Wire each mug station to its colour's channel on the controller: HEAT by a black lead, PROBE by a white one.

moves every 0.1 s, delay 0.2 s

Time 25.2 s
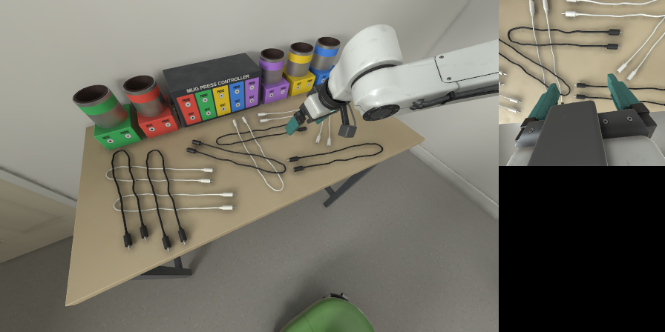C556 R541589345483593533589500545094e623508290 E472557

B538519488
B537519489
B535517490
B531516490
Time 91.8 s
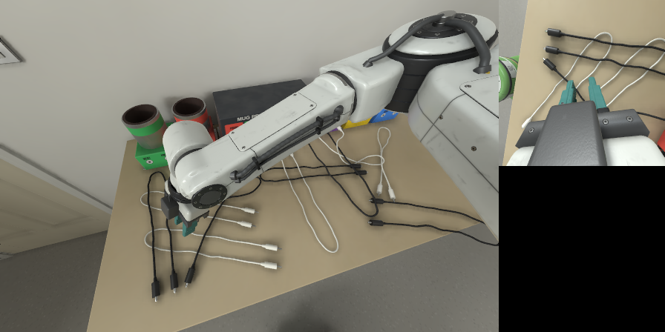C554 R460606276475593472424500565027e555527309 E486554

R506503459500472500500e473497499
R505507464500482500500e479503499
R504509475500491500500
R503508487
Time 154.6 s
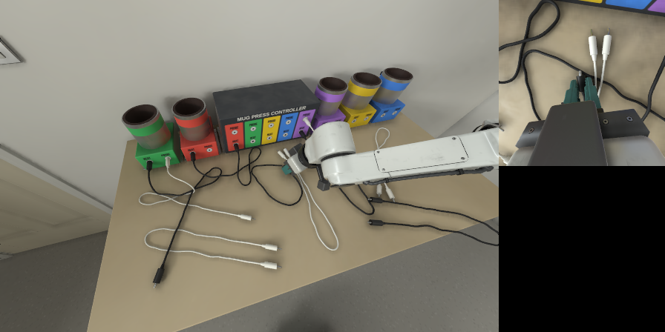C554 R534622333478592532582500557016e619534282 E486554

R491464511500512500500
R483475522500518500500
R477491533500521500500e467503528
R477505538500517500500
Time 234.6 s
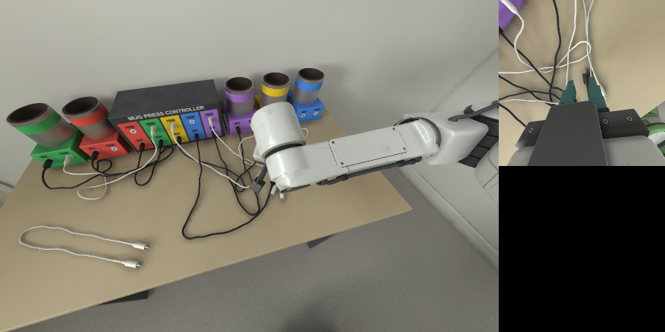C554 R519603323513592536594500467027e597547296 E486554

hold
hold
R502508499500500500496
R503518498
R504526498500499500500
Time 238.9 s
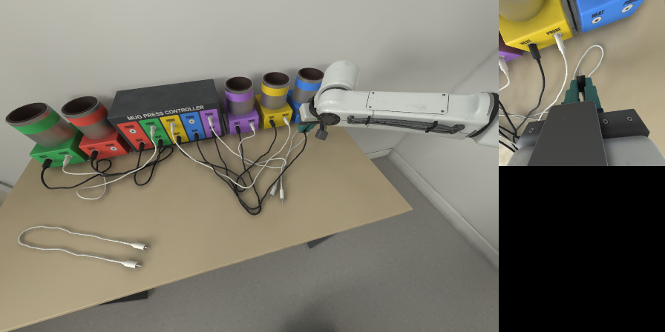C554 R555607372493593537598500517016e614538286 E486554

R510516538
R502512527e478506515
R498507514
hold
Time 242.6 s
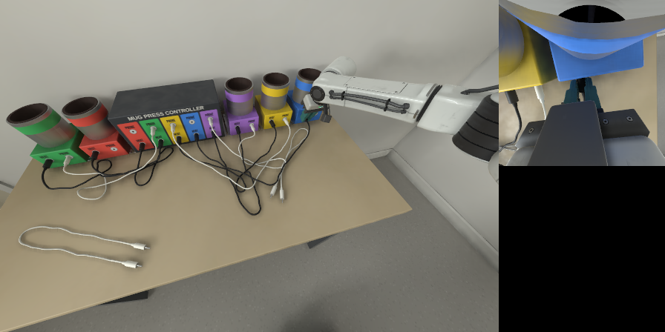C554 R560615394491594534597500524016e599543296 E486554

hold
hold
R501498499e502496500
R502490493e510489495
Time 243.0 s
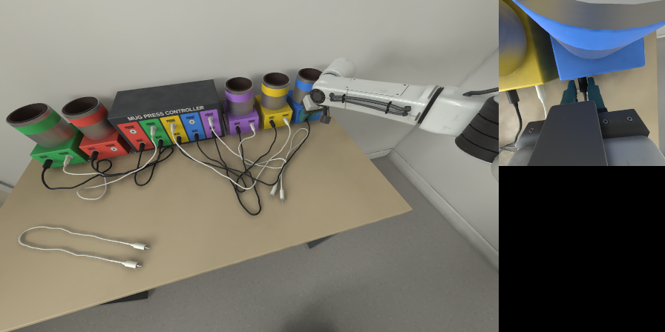C554 R560615393492593536597499524027e600543295 E486554

R501480485500499500500
R496475471500494500500
R490477459500488501492
R487485456500479501500e529488480
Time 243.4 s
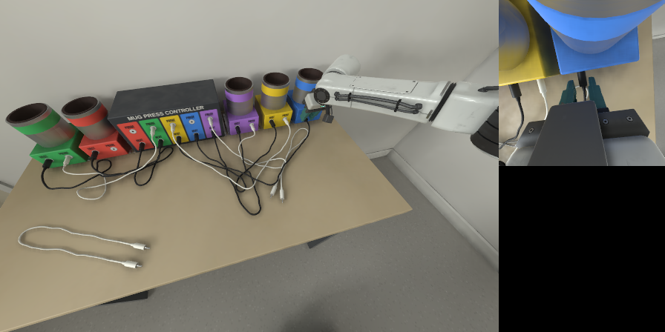C554 R560610389491593537597499525027e607538292 E486554

R485495459499470500500e523491481
R485500465499466500500e516495486
R487501469500464500500e512497489
R488501472500464500500e507498494
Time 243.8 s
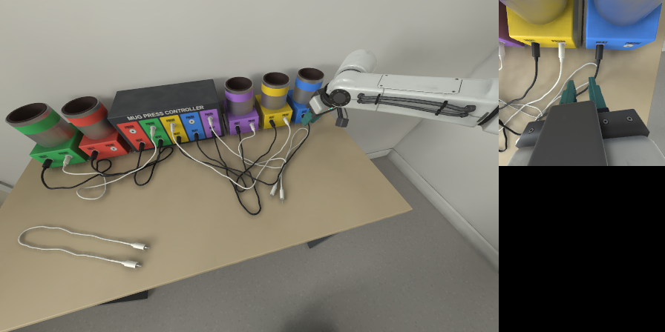C554 R554605372479593532583500556024e617535284 E486554

R488500474499464500500e504499496
R488500474499464500500e501501499
R489500473500464500500e500502500
R489500473500465500500e497502503
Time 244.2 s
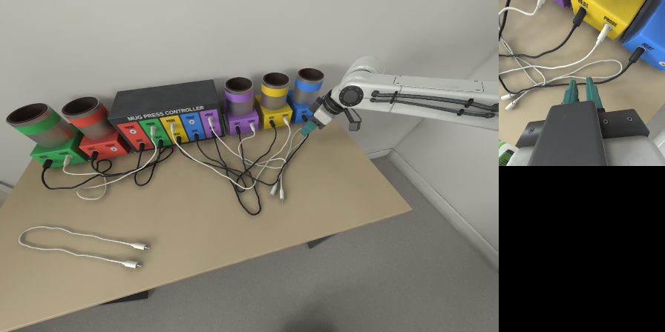C554 R548605359466593515539500592019e619534282 E486554

R489500474499465500500e496503503
R488500474499464500500e493504506
R488501474500464500500e492503507
R488501473500464500500e491502508
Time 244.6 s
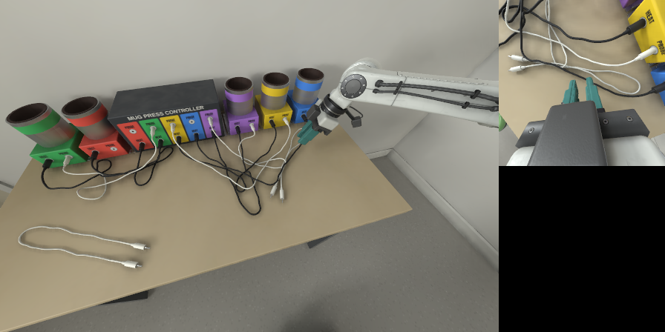C554 R544606349462593498495500600019e617536283 E486554

R489500474500464500500e490499509
R489500474500465500500e488501510
R489500474500465500500e488499510
R489500473500464500500e485499512
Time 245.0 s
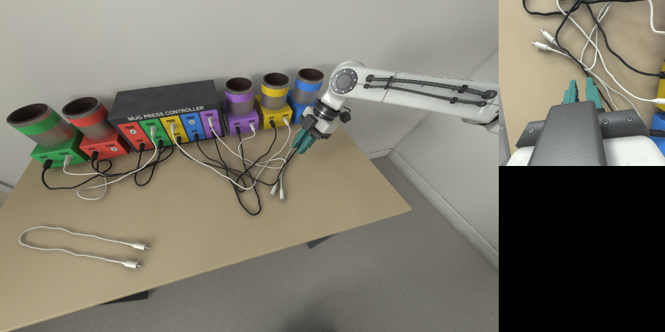C554 R539605339468593480446499584019e613535287 E486554

R488501473499464500500e486500511
R488499472499465500500e485499511
R487500469500466500500e486497510
R485501464500469500500
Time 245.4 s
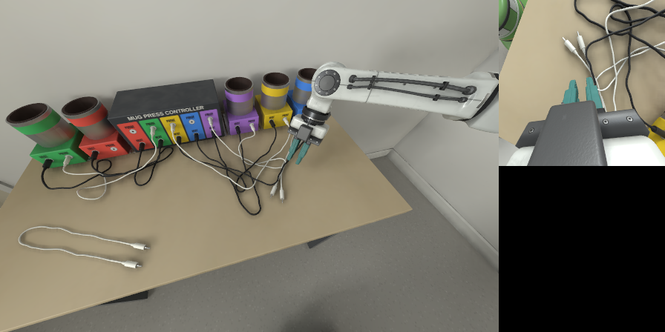C554 R534605327482593467412499547019e608535291 E486554

R483503461500474500500
R486506468500484500500
R490510478500492500500
R495507488
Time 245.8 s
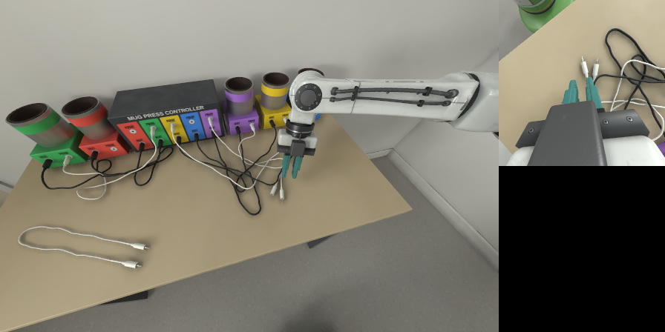C554 R528607313497593463400500507019e604536294 E486554

hold
hold
R500500500
R500500500
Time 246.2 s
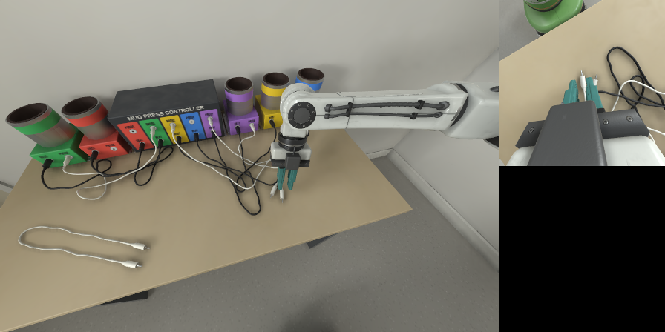C554 R526609308498593462400500503019e603537294 E486554

hold
hold
R501500501
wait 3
R501507498500501500503
R501516497500502500500
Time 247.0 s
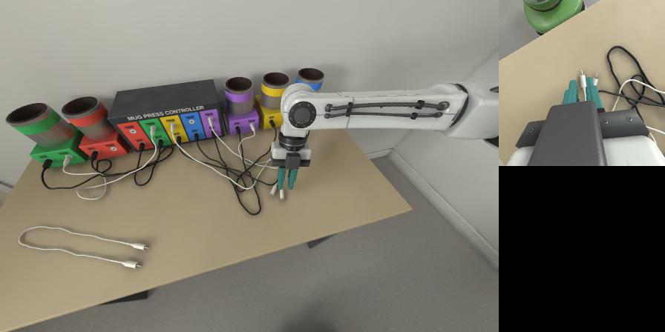C554 R526609309498593462400500504019e603537294 E486554

R501522497500502500500e499510499
R500522499500502500500
R500520499
R500516500
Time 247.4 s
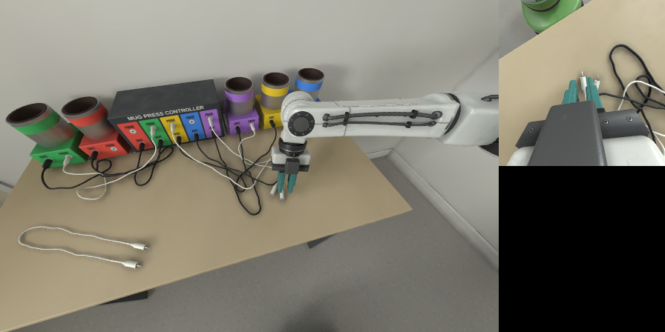C554 R526616308497593462400500506021e603541294 E486554

R500511501
R501507503
R502504504
R502502505
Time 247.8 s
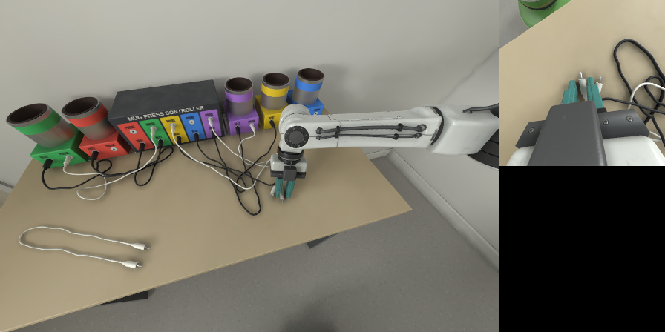C554 R527622308497593462400500507022e603545294 E486554

hold
R501499501
hold
R500499500500500500478
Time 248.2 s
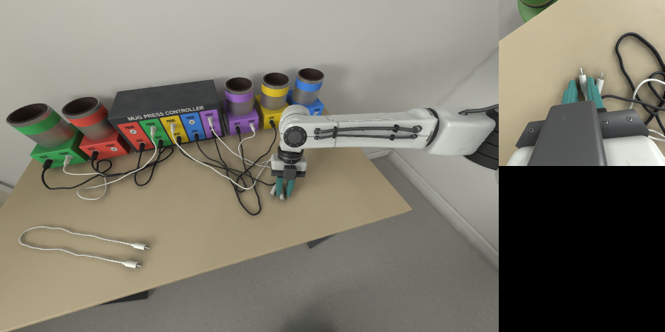C554 R527623310497593462400500507022e602545294 E486554

hold
R500500500
hold
hold
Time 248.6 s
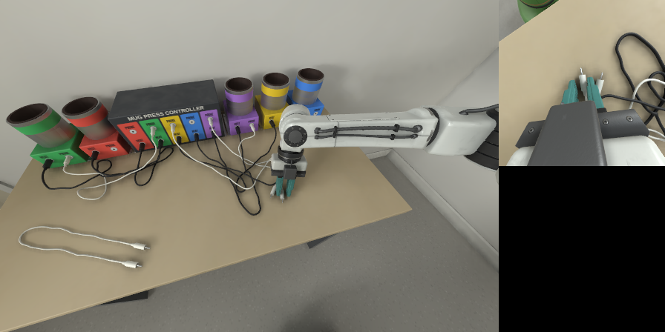C554 R527623310497593462400500507022e602545294 E486554

hold
hold
hold
hold
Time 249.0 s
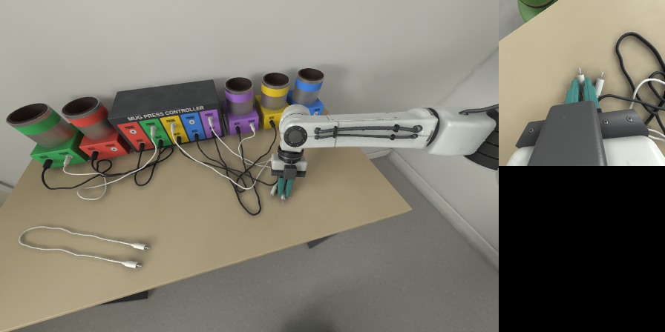C554 R527623310497593462400500507012e603545294 E486554

hold
R503488501
R507476503500501500500
R516466510500508500500e515477494
R524464516500516500500
R529470520500525500500
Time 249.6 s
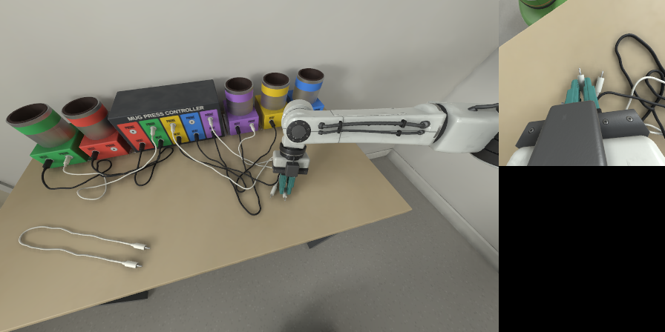C554 R529617311496593462400500508012e606540292 E486554

R528480520500531500500
R525488519500534500500e525491479
R522492519500534499500
R521494519500535499500
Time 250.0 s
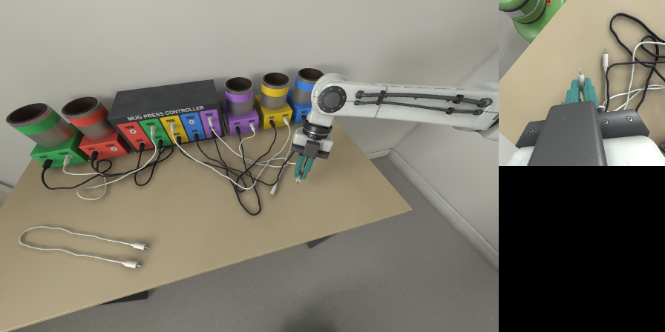C554 R541606319483593466410500544012e617534284 E486554

R520495519500535500500
R519496520501535500500e517498481
R518497521501535500500e515496482
R517498522500535500500e513496484
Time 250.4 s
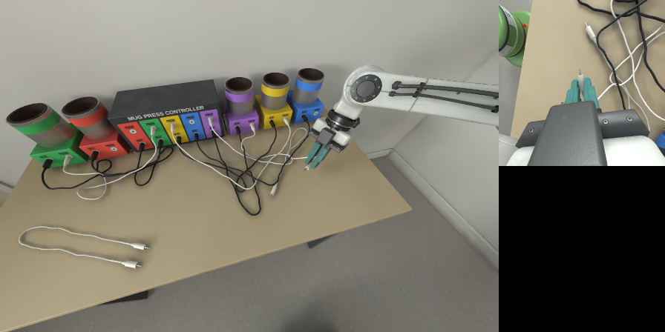C554 R549603327469593479443500582012e625533275 E486554

R516499522500535500500e511498486
R515501523500535499500e508498490
R516500524500536499500e506498492
R515501524500536500500e504498494
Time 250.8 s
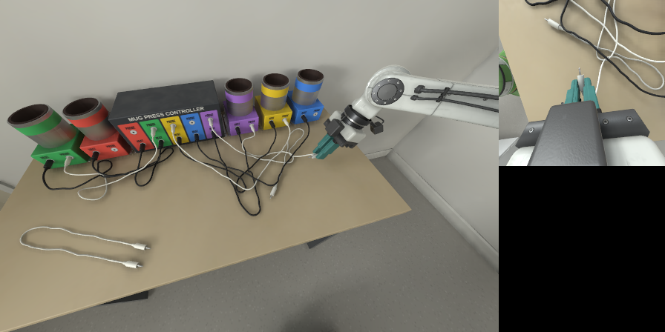C554 R557603336463593496491500600012e629532270 E486554

R514501524501535500500
R513502524501535500500
R513504524500536500500
R513503525500536500500e496502506
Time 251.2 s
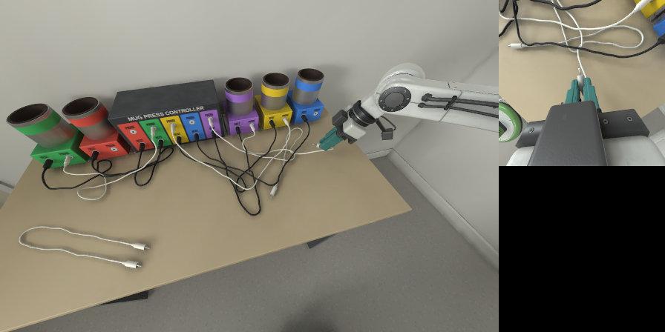C554 R563604347467593517546500589012e631533268 E486554

R512503526500535499500
R513504529500535499500
R515505533500534500500
R516508543500529500500e481510522
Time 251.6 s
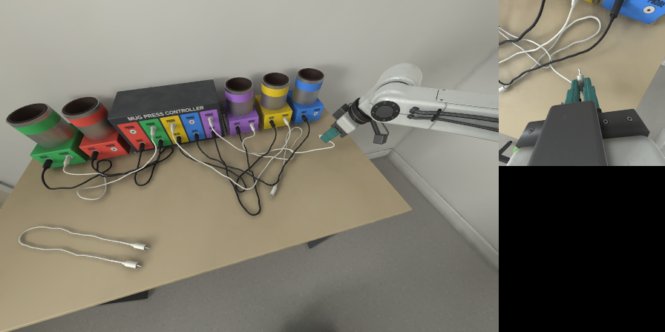C554 R568605357478593529580500560012e629534271 E486554

R517510552501522500500e474509529
R513514555501513500500e469510531
R509515551
R503513541
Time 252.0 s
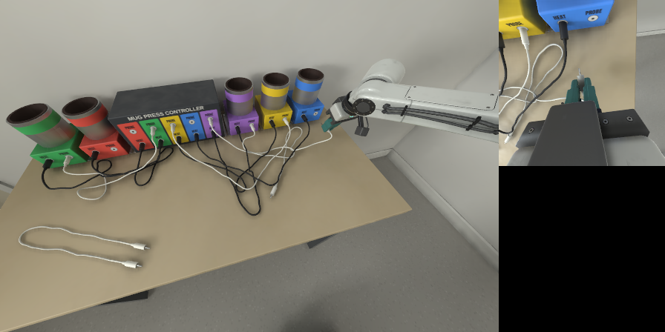C554 R575609375490593535597501526012e619539282 E486554

R499510528
R498505514
hold
hold
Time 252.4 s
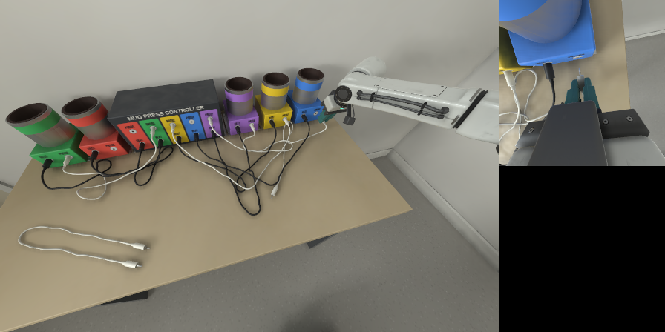C554 R576614391491593535597500524012e608542290 E486554

R499500500
hold
R499500502
R499500505499500499500
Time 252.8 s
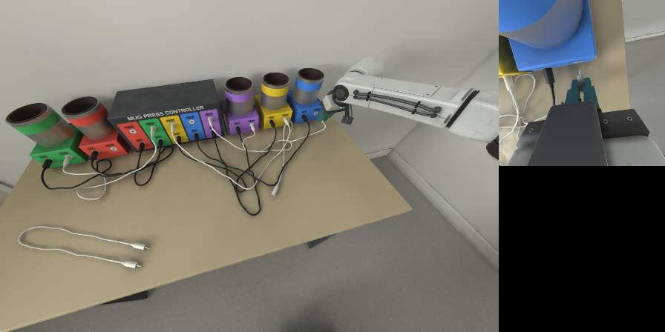C554 R576614391491593536597500524012e608542290 E486554

R498500506
R499499506
R499499505
R498500505
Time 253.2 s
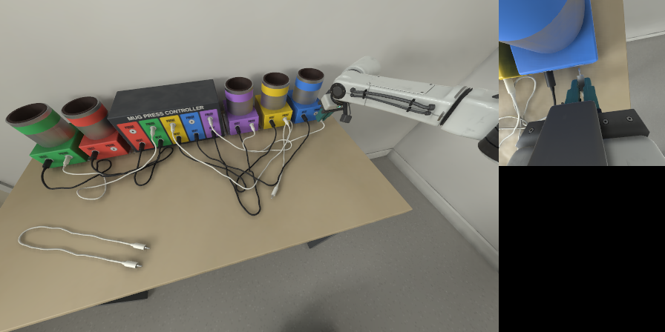C554 R576614393492593535597500524012e605542292 E486554

R498500506
R498500507
R497499509
R497499510
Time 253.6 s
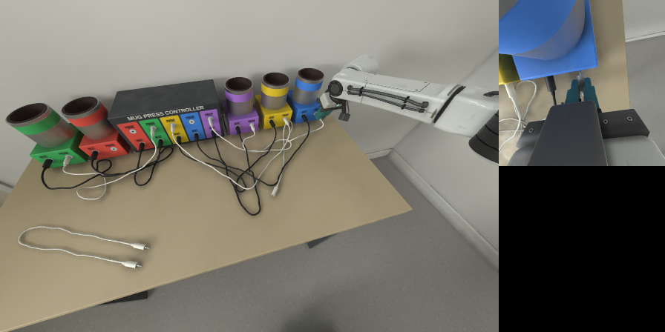C554 R575615395492594534597500524012e603543294 E486554

R497499512
R496499513
R497499512
hold
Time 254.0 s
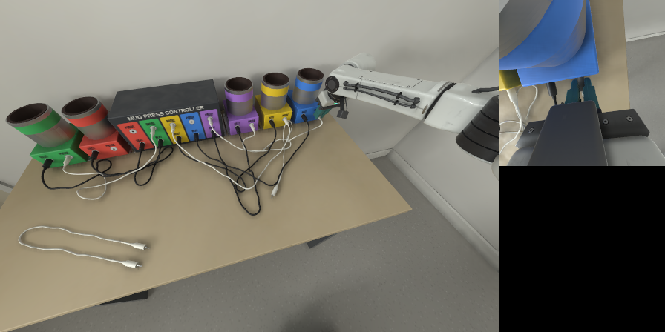C554 R575615397492594532597500524012e599543297 E486554

hold
hold
R498498508e500499500
R498498504e505497498
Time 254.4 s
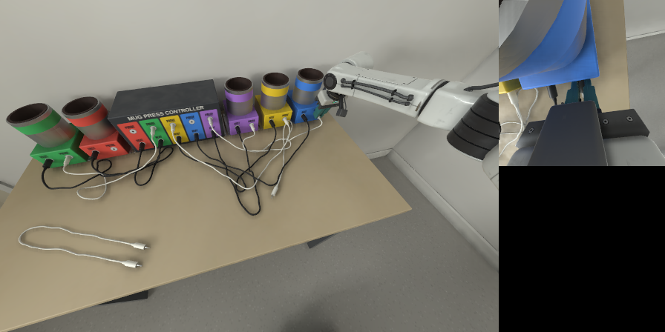C554 R574615398492595531597500524012e597543297 E486554

R499498503
hold
hold
R499499501
